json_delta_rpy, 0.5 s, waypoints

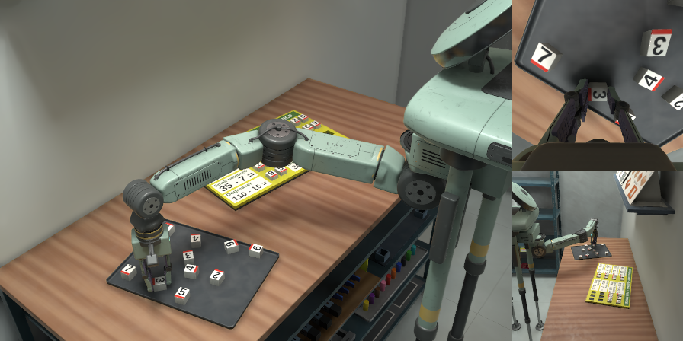R 642 500 34, 0 0 -100, -62 -78 0, 31. Base. Camera -209 1060 1025, 55 -61 -57, -75 -65 -4

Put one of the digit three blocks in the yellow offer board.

{"arm": {"position": {"x": 1.3, "y": -1.5, "z": 20.0}, "rotation": {"roll": 0.1, "pitch": 0.0, "yaw": -0.8}, "grip": 0.21}, "base": {"forward": -0.6, "left": -0.2, "turn_left": 0.0}}
